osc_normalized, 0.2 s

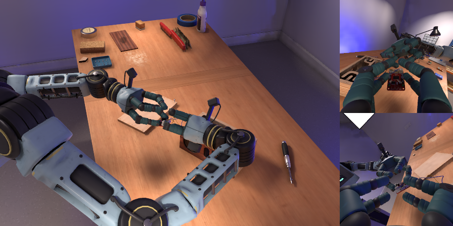R 414 -354 190, 21 97 -13, 73 -24 -64, 23, tips 19 -19 109, 19 20 109, -19 19 109, -19 -20 109. L 420 -325 184, -8 -99 -7, -97 6 23, 5, tips 19 11 129, 19 -10 129, -19 -23 132, -19 22 132. Camera -202 -676 779, 68 35 -64, 47 -88 2

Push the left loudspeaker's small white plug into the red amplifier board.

[0.001, -0.006, -0.018, 0.029, 0.198, -0.095, 0.59, 0.000, 0.000, 0.000, 0.000, 0.000, 0.000, 0.000, 0.000, 0.000, 0.000, 0.000, 0.000, 0.000, 0.000, 0.000, 0.000, 0.000, 0.000, 0.92, 0.000, 0.000, 0.000, 0.000, 0.000, 0.000, 0.000, 0.000, 0.000, 0.000, 0.000, 0.000]
